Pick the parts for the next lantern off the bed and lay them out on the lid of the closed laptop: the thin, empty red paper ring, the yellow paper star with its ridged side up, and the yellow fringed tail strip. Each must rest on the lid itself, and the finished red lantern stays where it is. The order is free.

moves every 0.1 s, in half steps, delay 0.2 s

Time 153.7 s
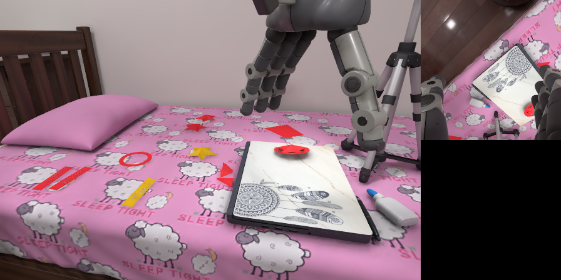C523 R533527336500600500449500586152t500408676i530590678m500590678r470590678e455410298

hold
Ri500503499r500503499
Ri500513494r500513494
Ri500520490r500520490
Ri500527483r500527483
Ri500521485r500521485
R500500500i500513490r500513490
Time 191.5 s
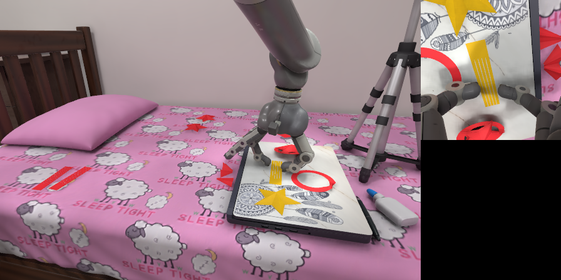C523 R541580394493600505415492552036t500468659i530623659m500527660r470622659e483463331

Rt500499500
R500498500
R500494500t500501499
R500474500
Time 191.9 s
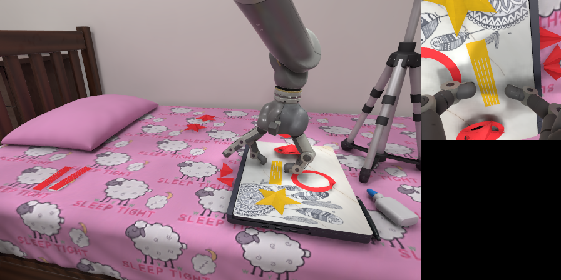C523 R541580394493600504415492552045t500464659i530625657m500532660r470625657e483463331

R498450500498500498500
R493428497497500496500
R485414492497500494500
R477414483495500495500
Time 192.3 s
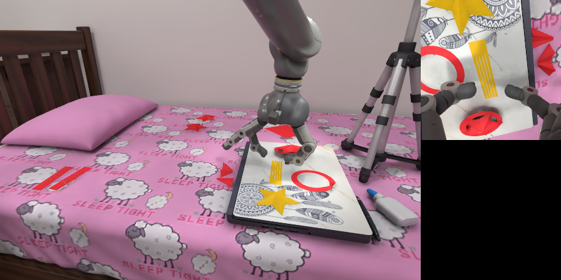C523 R540571394495600504415494552044t500465658i530625657m500532660r470625657e481455330

R471424480495500495500
R471440480495500497500
R471452482498500498500
R475466483
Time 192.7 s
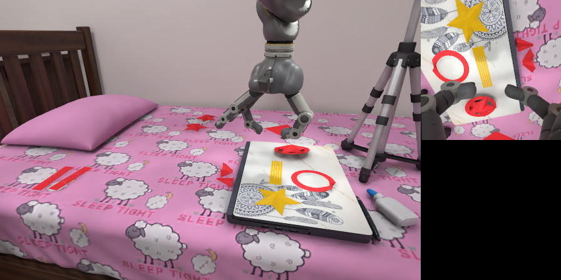C523 R534554390500600501415499552044t500465658i530625657m500532660r470625657e474438326

R482476486
R491488493
hold
hold
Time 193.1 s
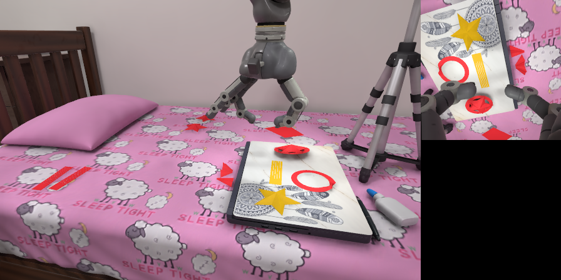C523 R530548387500600501415500552044t500465658i530625657m500532660r470625657e471432323

hold
hold
hold
hold
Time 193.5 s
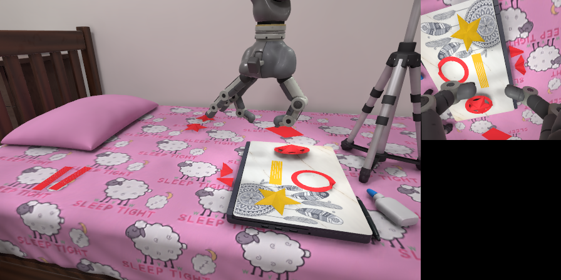C523 R530548387500600501415499552044t500465658i530625657m500532660r470625657e471432323

hold
hold
hold
hold
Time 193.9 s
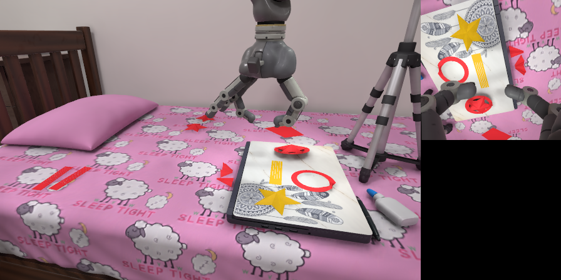C523 R530548387500600501415499552044t500465658i530625657m500532660r470625657e471432323

hold
hold
hold
hold
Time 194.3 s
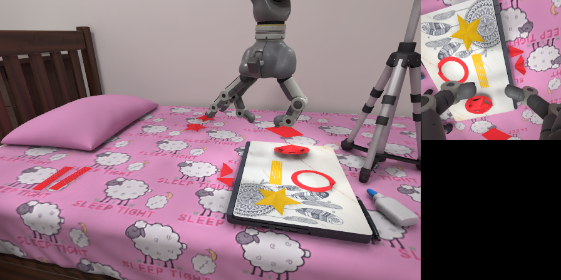C523 R530548387500600501415499552044t500465658i530625657m500532660r470625657e471432323

done
